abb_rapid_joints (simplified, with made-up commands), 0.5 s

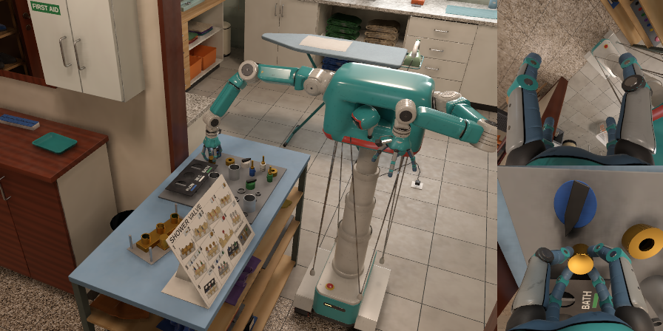R joints -9 92 -48 71 119 -39 -84, 163 -733 40, 0 -1 -100, 67 74 0, 32, tips 0 -21 124, 23 0 124, 0 24 124, -23 0 124. L joints 87 49 -59 109 -79 102 -10, 396 140 391, 0 0 -100, 0 -100 0, 126, tips 0 73 123, 73 0 123, 0 -73 123, -73 0 123. Torso joints 561. Base. Camera 1964 232 1348, -77 -33 -55, -40 91 2
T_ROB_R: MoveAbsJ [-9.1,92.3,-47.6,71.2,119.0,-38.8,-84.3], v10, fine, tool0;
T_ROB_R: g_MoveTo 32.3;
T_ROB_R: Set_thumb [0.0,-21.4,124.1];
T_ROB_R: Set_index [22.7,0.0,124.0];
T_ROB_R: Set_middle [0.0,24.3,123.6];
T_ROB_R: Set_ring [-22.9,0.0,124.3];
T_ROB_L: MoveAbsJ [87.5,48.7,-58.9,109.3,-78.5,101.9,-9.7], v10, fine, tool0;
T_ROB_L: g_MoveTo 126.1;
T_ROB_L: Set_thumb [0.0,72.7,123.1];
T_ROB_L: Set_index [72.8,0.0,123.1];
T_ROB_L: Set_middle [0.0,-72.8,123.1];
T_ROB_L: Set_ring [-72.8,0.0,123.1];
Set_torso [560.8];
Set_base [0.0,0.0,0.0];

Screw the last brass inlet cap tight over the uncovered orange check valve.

T_ROB_R: g_MoveTo 14.3;
T_ROB_R: Set_thumb [0.0,-1.2,112.6];
T_ROB_R: Set_index [-6.1,0.0,107.1];
T_ROB_R: Set_middle [0.0,-3.7,108.2];
T_ROB_R: Set_ring [6.3,0.0,106.7];
